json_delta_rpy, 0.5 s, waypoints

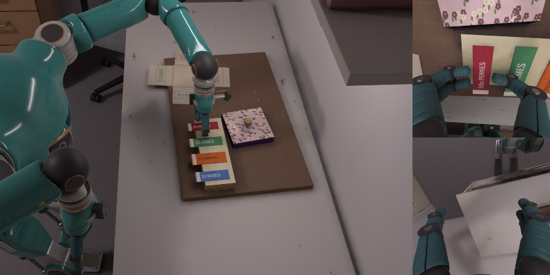R 336 -351 265, 0 0 -100, 0 100 0, 126, tips 0 -75 146, 12 74 147, -12 74 147. L 514 193 51, 0 0 -100, 24 -97 0, 33, tips 0 26 130, 12 -25 131, -12 -25 131. Base. Camera 584 -793 1106, -4 66 -75, 99 10 4

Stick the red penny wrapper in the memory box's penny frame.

{"left": {"position": {"x": 0.7, "y": -0.6, "z": -3.6}, "rotation": {"roll": -0.1, "pitch": 0.4, "yaw": 0.2}, "thumb": {"thumb_x": 0.0, "thumb_y": -1.6, "thumb_z": -0.1}, "index": {"index_x": 0.0, "index_y": 1.9, "index_z": -0.1}, "middle": {"middle_x": 0.0, "middle_y": 1.9, "middle_z": -0.2}}, "base": {"forward": -0.1, "left": 0.1, "turn_left": 0.0}}
